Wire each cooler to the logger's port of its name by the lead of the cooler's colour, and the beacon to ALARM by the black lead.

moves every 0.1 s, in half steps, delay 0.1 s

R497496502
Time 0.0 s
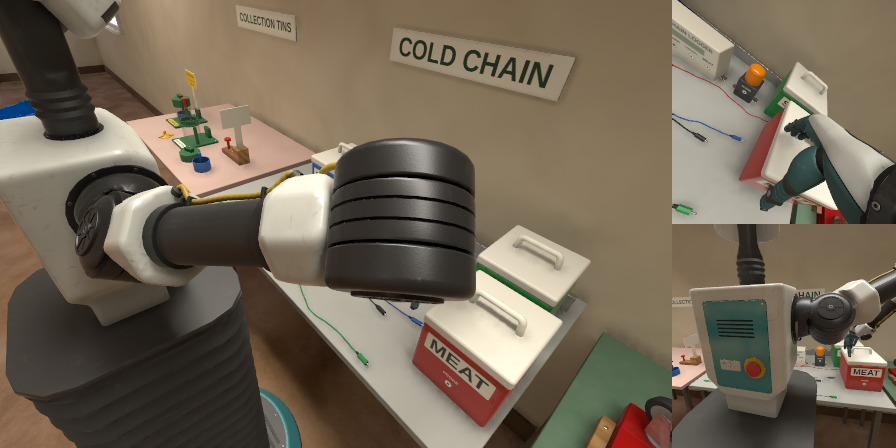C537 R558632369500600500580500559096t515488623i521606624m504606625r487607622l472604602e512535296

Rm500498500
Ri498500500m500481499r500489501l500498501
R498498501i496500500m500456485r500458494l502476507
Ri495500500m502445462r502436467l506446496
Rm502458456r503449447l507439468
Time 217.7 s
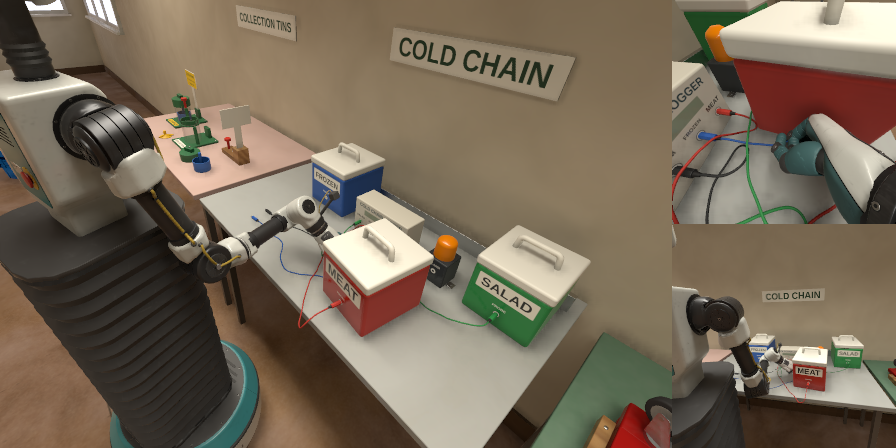C537 R519684454542582540554513417000t535565602i521542563m505540564r490537559l478538555e426644402

R507506487
R507502487
hold
hold
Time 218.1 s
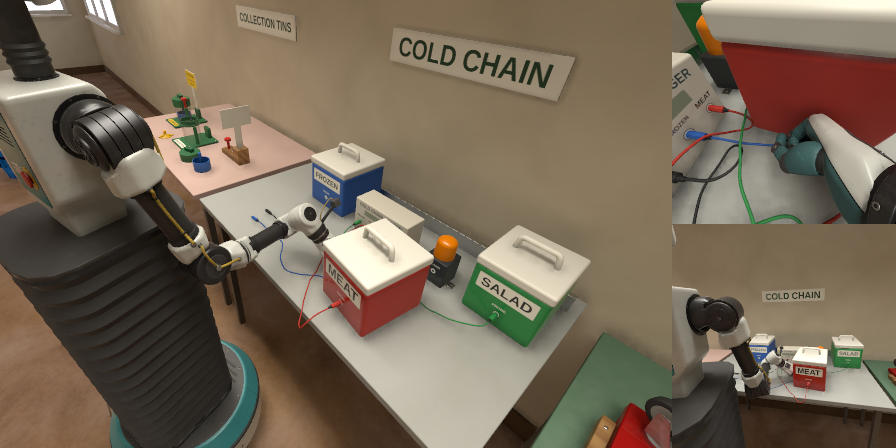C537 R520688452542581540553513417000t535565602i521542563m505541564r490537559l478538555e427644400

hold
hold
R500498497
hold
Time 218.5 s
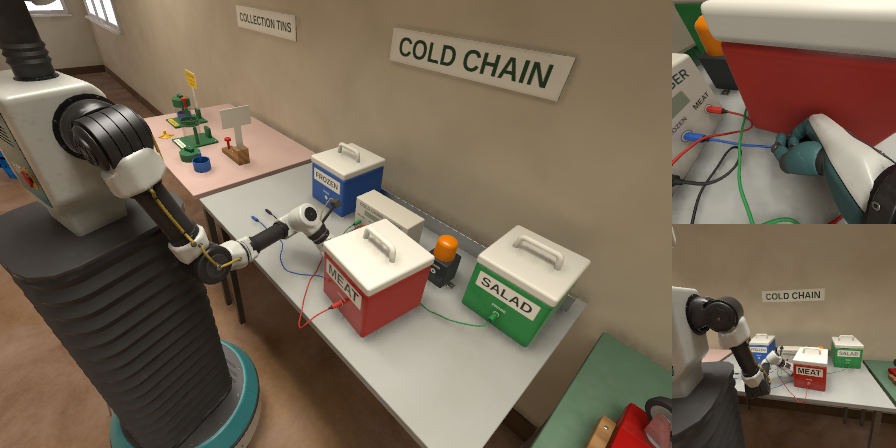C537 R521688452542582539553513416000t535565602i521542563m505541564r490537559l478538555e427644400

hold
Rm500499500
R499498498
R501496494503498500500
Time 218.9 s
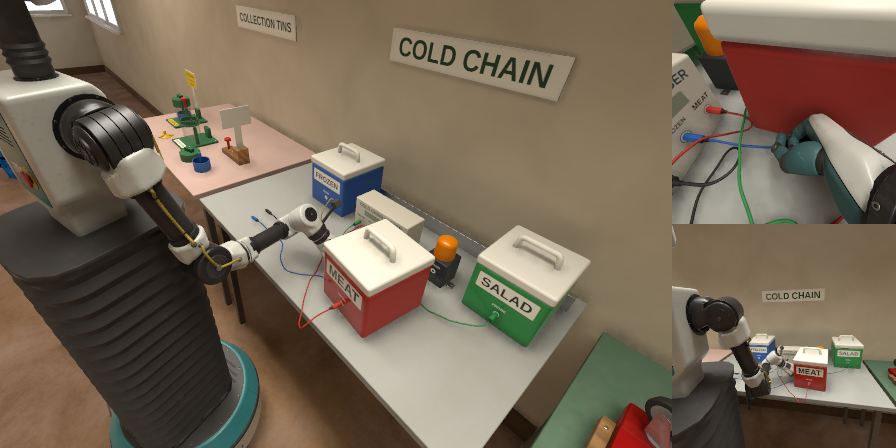C537 R521688451542582539553513416000t535565602i521542563m505540564r490537559l478538555e427644400

R505494491506496501500
R507492487
R510490484
R516488478501496502500m500501500
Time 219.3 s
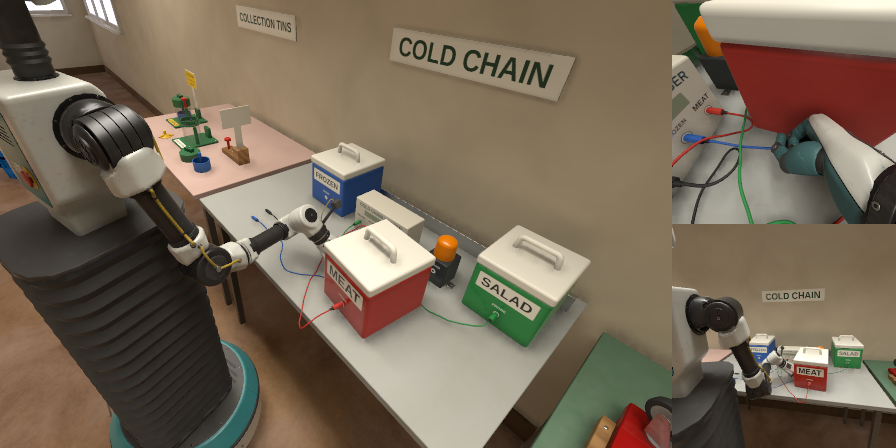C537 R521688451542581541554514417000t535565602i521542563m505540564r490537559l478538555e428644398

R525486467501494502500
R537486456501492502500
R546484446m500500501
R553486441501488504500
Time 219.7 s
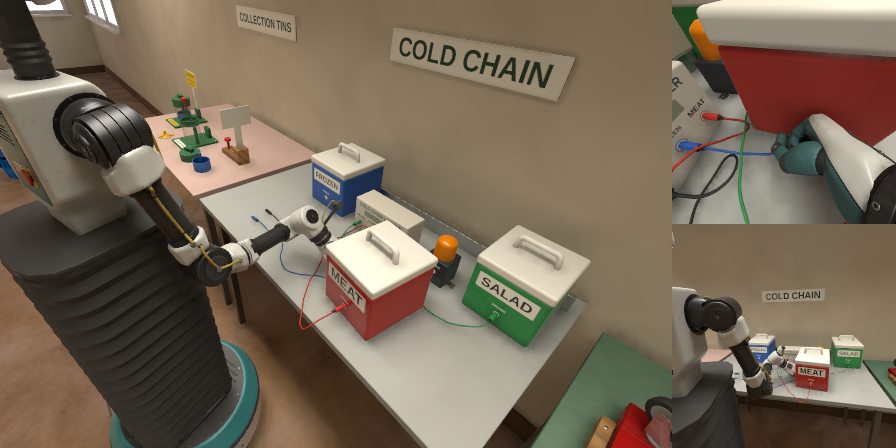C537 R523688448544580540553513416000t535565602i521542563m506540564r490537559l478538555e429643396

R556486436
R502500499501498502500
hold
hold
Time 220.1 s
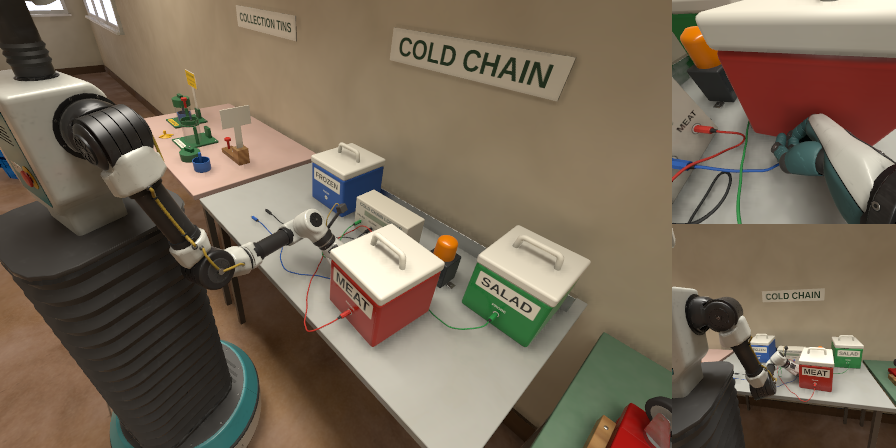C537 R526687444547580538550511414000t535565602i521542563m506540564r490537559l478538555e430643395

R499494498
hold
R502494499502494503500m500500499
R506492498502488506500
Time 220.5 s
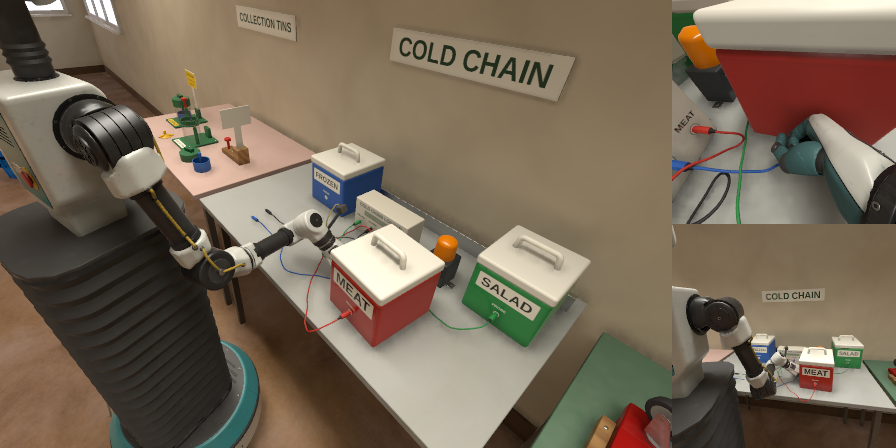C537 R526688444546580539551513415000t535565602i521542563m506540564r490537559l478538555e430643395

R511490494501484507500
R514486492499486506500
R519484485
R529482475
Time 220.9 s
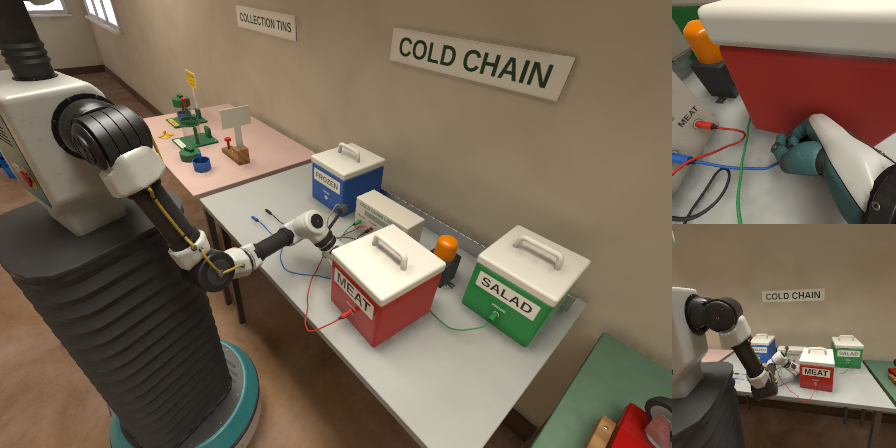C537 R526687444542581542555515418000t535565602i521542563m506540563r490537559l478538555e431643392

R539482462
R550484448499488506500
R557488437501486507500
R502502496501500502500m499501501 B500500500
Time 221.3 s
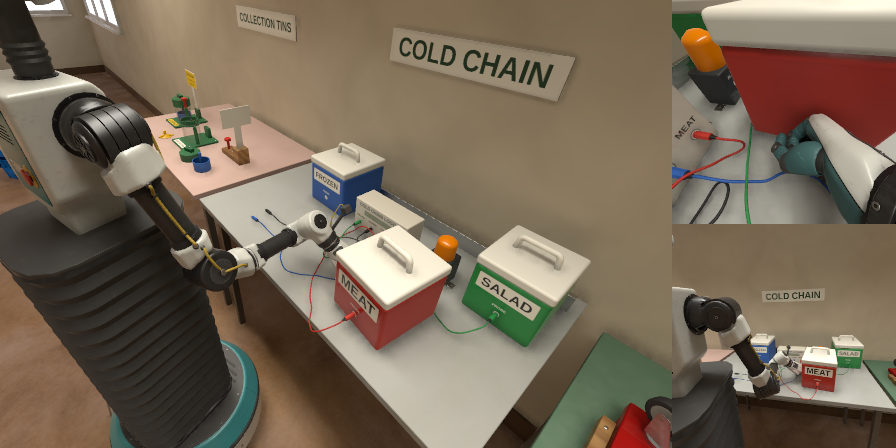C537 R530686441544580540554512416000t535565602i521542563m506540563r490537559l478538555e434641390

hold
hold
hold
R498492501m500499500
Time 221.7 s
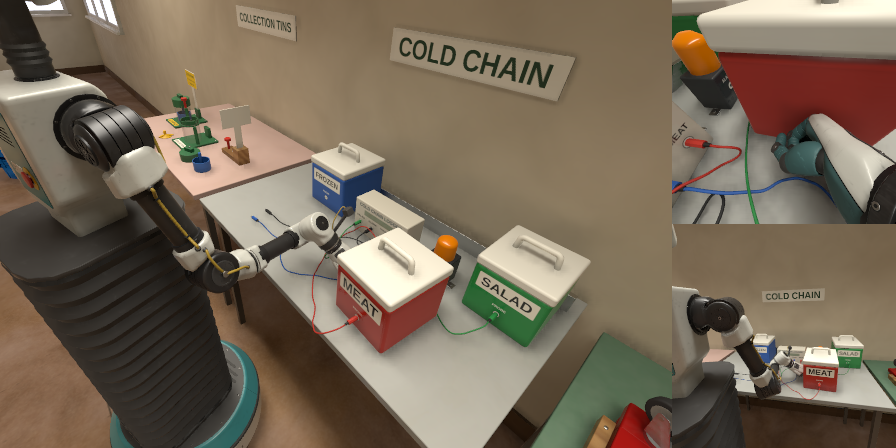C537 R531687440545580539552512415000t535565602i521542563m505541564r490537559l478538555e434642391

hold
R500494497500492503500m501499500
R502494493499488506500
R507490489499488506500m501500499
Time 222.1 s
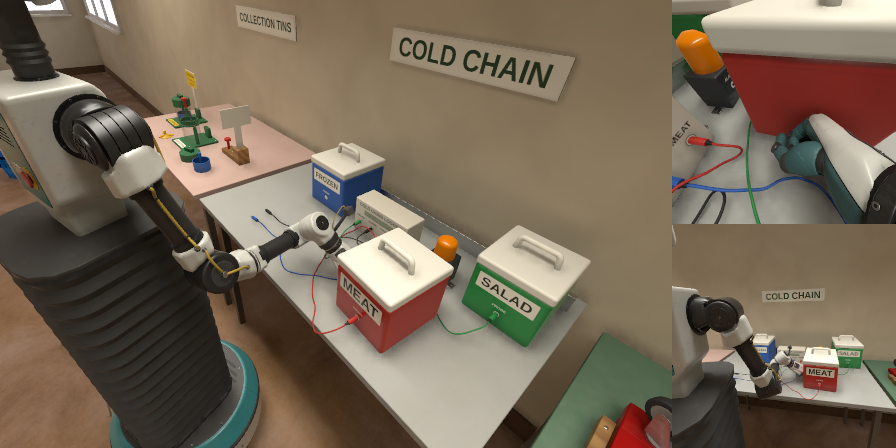C537 R530686440543580541554513417000t535565602i521542563m505540564r490537559l478538555e434641390

R511486489
R520484480
R529484469m499500500
R539484456500492503500
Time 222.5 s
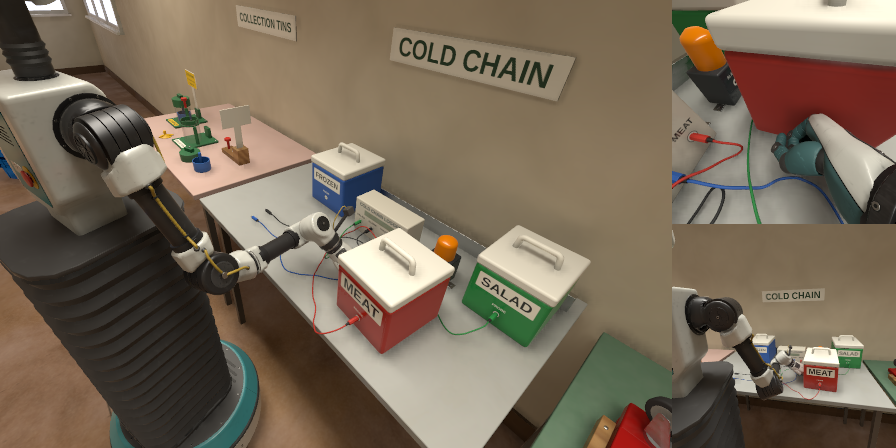C537 R530686440541581542556514418000t535565602i521542563m506540563r490537559l478538555e435641388

R548488447501488504500
R556492436501486507500
R561498432503484510500m499501501
R502502499504498502500 B500500500
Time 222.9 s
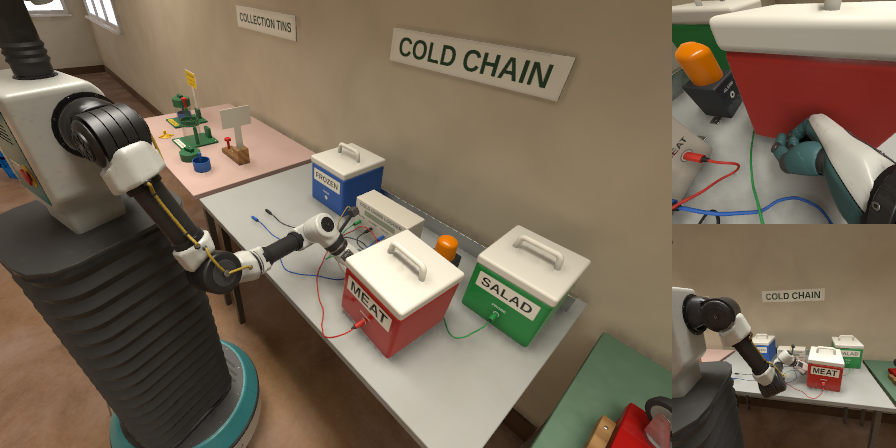C537 R535684435546580538554510416000t535565602i521542563m505540563r490537559l478538555e438639386

hold
hold
hold
Rm501500500
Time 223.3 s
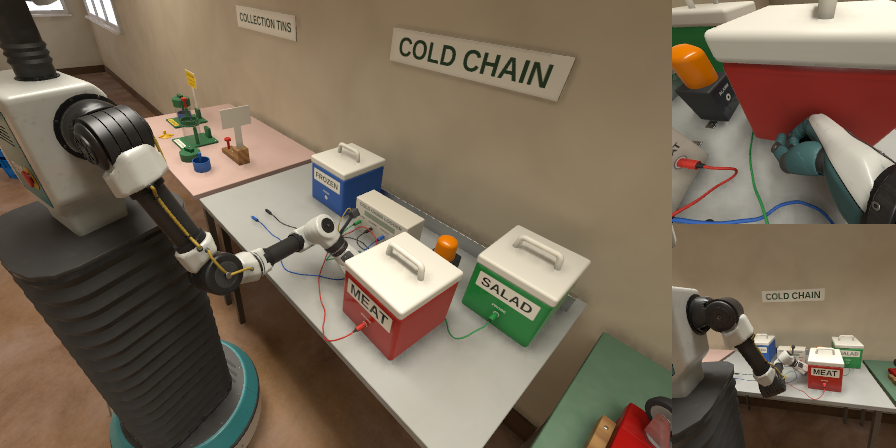C537 R536685435547580538552510415000t535565602i521542563m505541564r490537559l478538555e437640387

R500494497
Rm501499500
R498496501
R497496502
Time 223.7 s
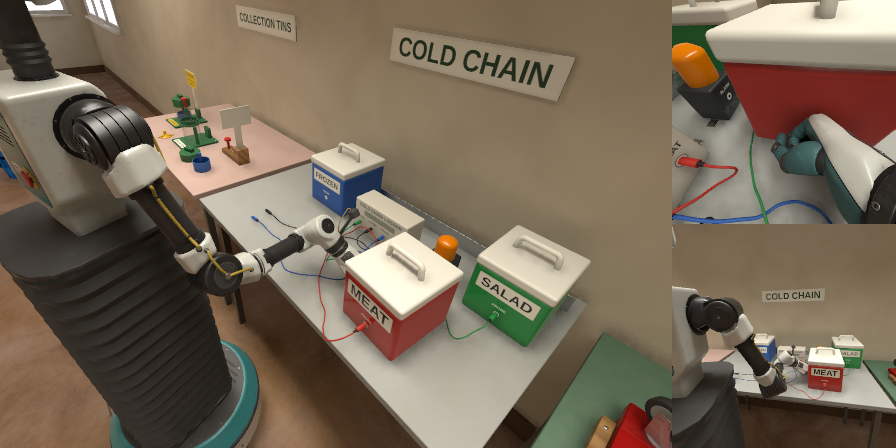C537 R535684435546580539553511416000t535565602i521542563m506541564r490537559l478538555e437640386

R497496502500496503500
R499496498501490507500m499500499
R502492493502486509500
R507488489501490507500
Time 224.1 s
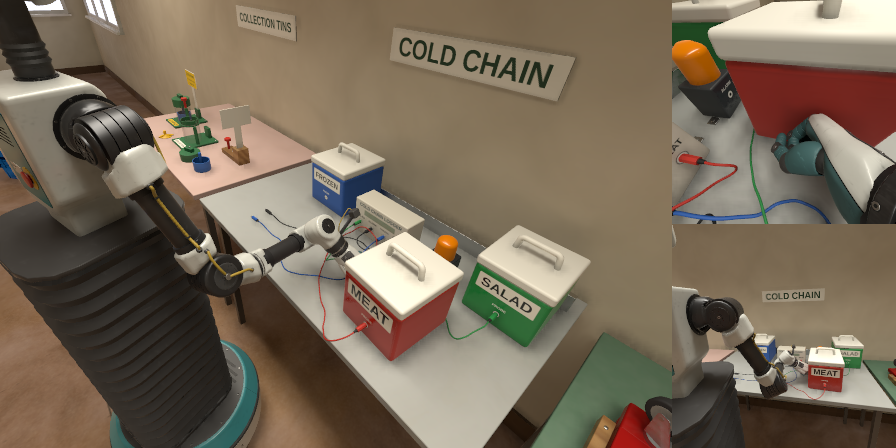C537 R535684435543581541555512418000t535565602i521542563m506540564r490537559l478538555e438639385

R512486486
R523484477500494503500
R531484465
R541486452498490504500m500501501
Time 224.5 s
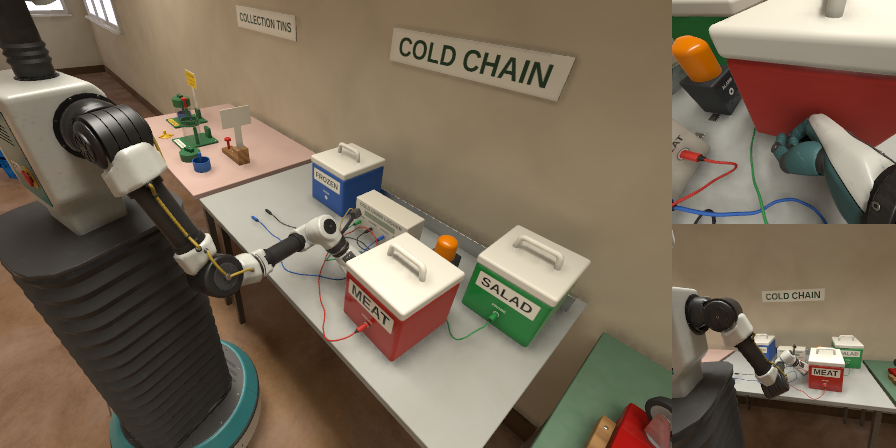C537 R535684435541581542556514419000t535565602i521542563m505540563r490537559l478538555e439638383

R550492443
R556490441502486506500
R552490444502486506500
R551490442
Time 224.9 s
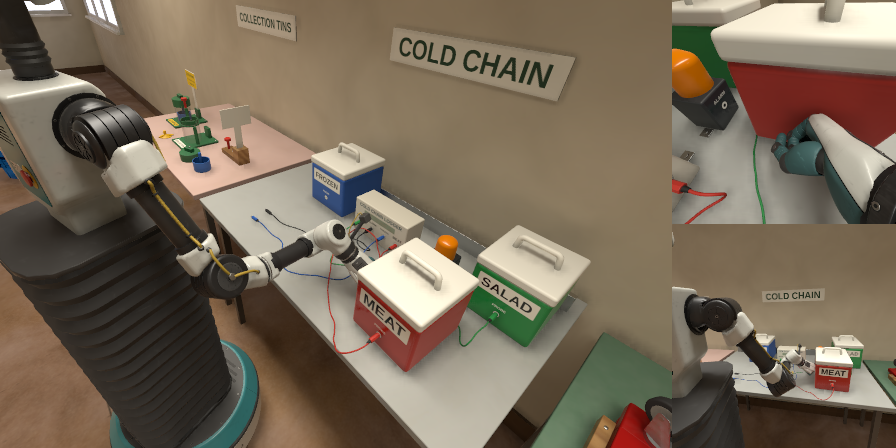C537 R543683426541581542557513419000t535565602i521542563m505541564r490537559l478538555e444635378

R551490442501490504500
R550488443501490504500
R550488441501488504500
R552488439
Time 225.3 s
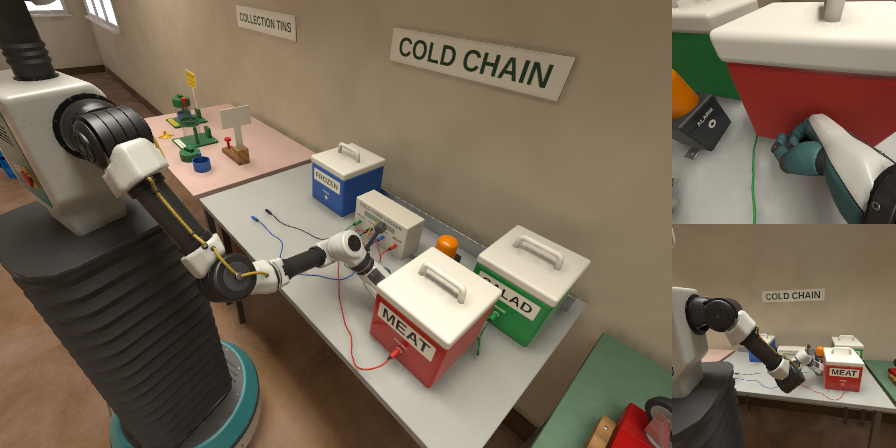C537 R552683416540581543559514421000t535565602i521542563m505541564r490537559l478538555e450629372

R553486438500490503500
R553486441500490503500
R551486445498490504500
R546484449498490504500m500499500
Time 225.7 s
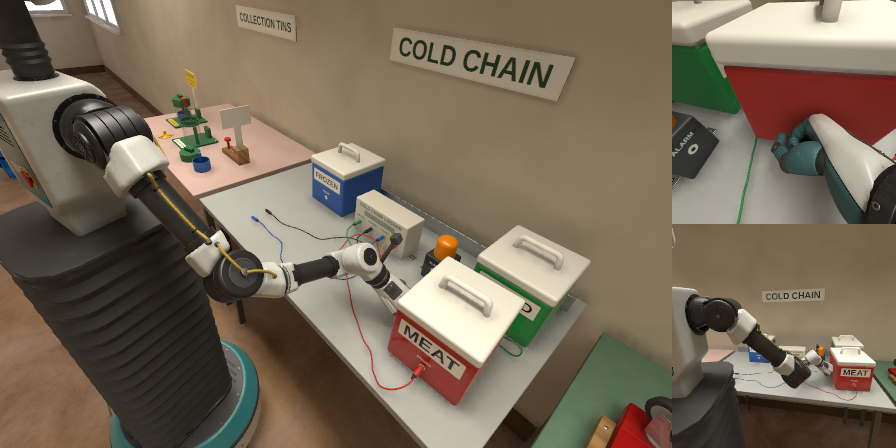C537 R561683405539580545561514422000t535565602i521542563m505541564r490537559l478538555e455624369

R543484451
R538484455
R533482461498492504500
R522482473
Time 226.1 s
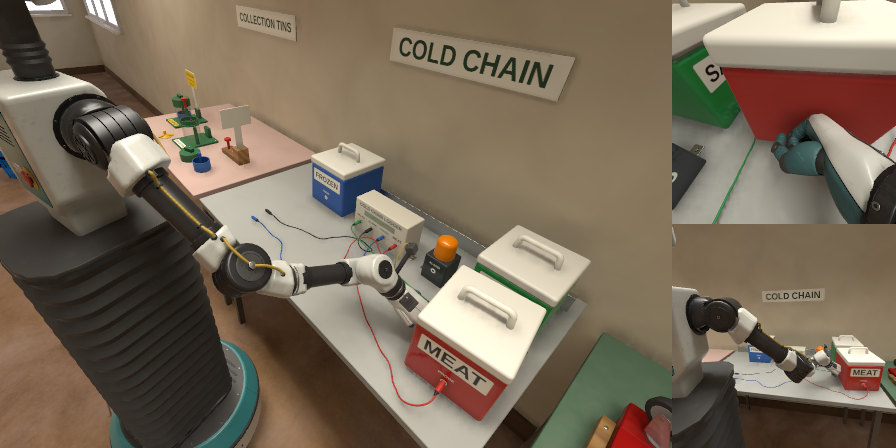C537 R568683397537581546563514424000t535565602i521542563m506540564r490537559l478538555e459621371

hold
Ri499500501m500501500
hold
R505488491
R507490492
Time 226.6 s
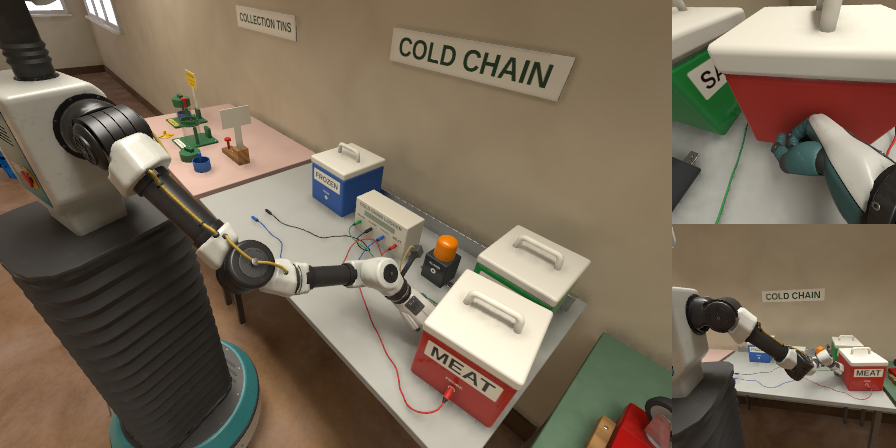C537 R571682395537581545564513424000t535565602i520542564m505540564r490537559l478538555e460620371

R504498499
R504508505
R500512510i501500500
R494512512
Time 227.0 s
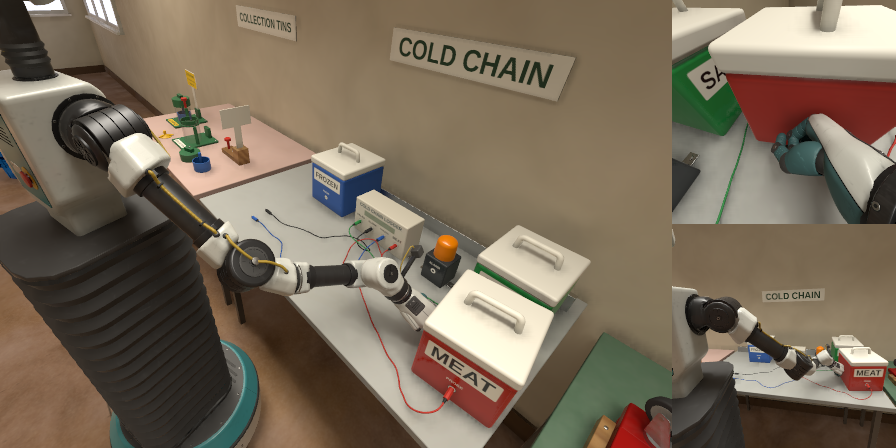C537 R571682395538581545564513424000t535565602i520542564m505541564r490537559l478538555e460621373

R482498519
R474476525
R474440523
R484410515
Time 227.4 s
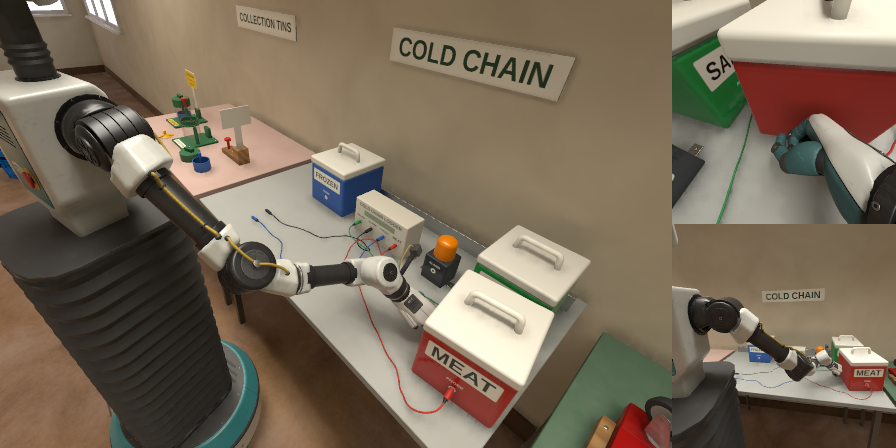C537 R569683398535582546565515425000t535565602i521542564m505541564r490537559l478538555e459621372

R491394507
R497388502
R500390500
R502396499
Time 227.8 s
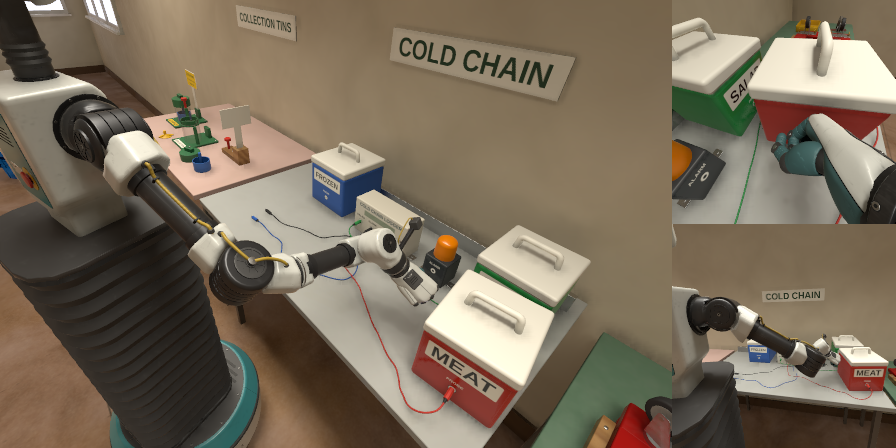C537 R567662400535581546565515425000t535565602i521542564m505541564r490537559l478538555e463609358

R500410500
R497442502e539362488
R495474504e522416503
Re508470504
